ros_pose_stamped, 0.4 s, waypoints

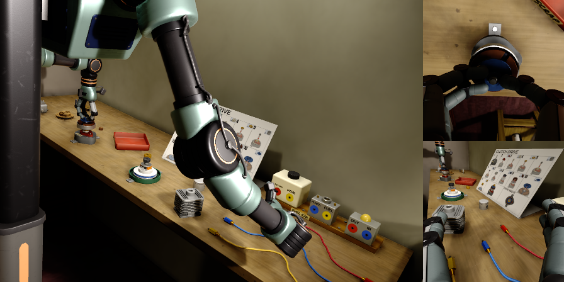R 406 -322 138, 49 87 -7, 87 -48 14, 126, tips 0 -75 146, 12 74 147, -12 74 147. L 401 498 92, 0 1 -100, 0 -100 -1, 13, tips 0 17 129, 12 -14 130, -12 -14 130. Base. Camera -410 -789 599, 75 57 -33, 65 -75 17
right_pose: {position: {x: 0.4064, y: -0.3215, z: 0.1376}, orientation: {x: -0.604, y: -0.413, z: -0.612, w: 0.300}}
right_gripper: {position: 0.1261}
right_thumb: {thumb_x: 0.0000, thumb_y: -0.0749, thumb_z: 0.1456}
right_index: {index_x: 0.0115, index_y: 0.0737, index_z: 0.1467}
right_middle: {middle_x: -0.0115, middle_y: 0.0737, middle_z: 0.1467}
left_pose: {position: {x: 0.4013, y: 0.4983, z: 0.0917}, orientation: {x: -1.000, y: -0.002, z: 0.001, w: 0.003}}
left_gripper: {position: 0.0134}
left_thumb: {thumb_x: 0.0000, thumb_y: 0.0165, thumb_z: 0.1292}
left_index: {index_x: 0.0115, index_y: -0.0144, index_z: 0.1301}
left_middle: {middle_x: -0.0115, middle_y: -0.0136, middle_z: 0.1304}
base: {forward: 0.0000, left: 0.0000, turn_left: 0.000}

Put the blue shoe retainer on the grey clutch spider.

right_pose: {position: {x: 0.4063, y: -0.3208, z: 0.1379}, orientation: {x: -0.604, y: -0.413, z: -0.612, w: 0.300}}
right_index: {index_x: 0.0115, index_y: 0.0736, index_z: 0.1468}
right_middle: {middle_x: -0.0115, middle_y: 0.0736, middle_z: 0.1468}
left_pose: {position: {x: 0.4012, y: 0.4984, z: 0.0858}, orientation: {x: -1.000, y: 0.000, z: 0.000, w: 0.004}}
left_gripper: {position: 0.0000}
left_thumb: {thumb_x: 0.0000, thumb_y: 0.0128, thumb_z: 0.1267}
left_index: {index_x: 0.0115, index_y: -0.0105, index_z: 0.1277}
left_middle: {middle_x: -0.0115, middle_y: -0.0093, middle_z: 0.1284}
base: {forward: 0.0001, left: 0.0005, turn_left: 0.000}
